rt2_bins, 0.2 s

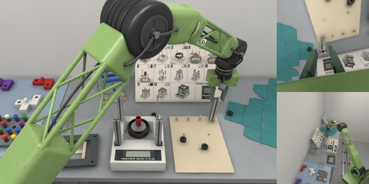R 956 -284 132, 0 0 -100, -54 84 0, 34. Base. Camera 141 -451 814, 64 44 -64, 56 -83 -1

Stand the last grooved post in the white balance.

0 128 128 113 128 128 128 172 128 128 128
